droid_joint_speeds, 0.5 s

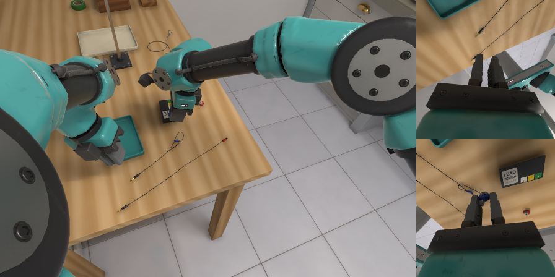R joints -22 60 73 -12 47 138, 738 33 82, 7 21 -98, 95 -31 0, 18. L joints -3 41 90 -2 58 -24, 637 224 124, -17 -30 -94, -48 -81 34, 14. Camera 283 201 633, 50 -31 -81, -43 -90 8

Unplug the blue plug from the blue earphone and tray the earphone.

[-0.28, 0.47, -0.74, -0.14, 0.57, 0.24, 0.87, 0.26, -0.26, 0.19, -0.05, 0.06, -0.24, 0.85]
